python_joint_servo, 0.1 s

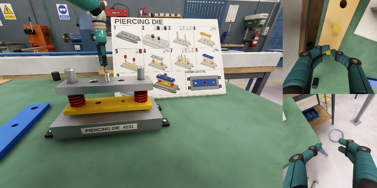R joints 94 84 -93 115 -125 32 -35, 571 -247 974, 67 27 -69, 37 -93 -1, 44, tips 0 -31 146, 12 30 147, -12 30 147. L joints 85 87 -92 54 -67 77 -129, 460 634 932, -1 0 -100, -36 -93 1, 2, tips 0 10 145, 12 -9 146, -12 -9 146. Torso joints 470. Base. Head 46 26. Camera 172 66 1051, 63 65 -44, 72 -70 0
right.servo_j([1.636, 1.459, -1.627, 2.008, -2.183, 0.565, -0.613])
right.gripper.move(0.044)
right.move_thumb(0.000, -0.031, 0.146)
right.move_index(0.012, 0.030, 0.147)
right.move_middle(-0.012, 0.030, 0.147)
left.servo_j([1.480, 1.520, -1.613, 0.948, -1.170, 1.346, -2.249])
left.gripper.move(0.002)
left.move_thumb(0.000, 0.010, 0.145)
left.move_index(0.012, -0.009, 0.146)
left.move_middle(-0.012, -0.009, 0.146)
torso.move(0.470)
base.move(0.000, 0.000, 0.000)
head.move(0.800, 0.451)

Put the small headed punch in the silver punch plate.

right.move_index(0.012, 0.031, 0.147)
left.servo_j([1.528, 1.558, -1.600, 0.983, -1.195, 1.401, -2.231])
left.gripper.move(0.000)
left.move_thumb(0.000, 0.002, 0.142)
left.move_index(0.012, -0.003, 0.143)
left.move_middle(-0.012, -0.002, 0.144)
head.move(0.798, 0.451)
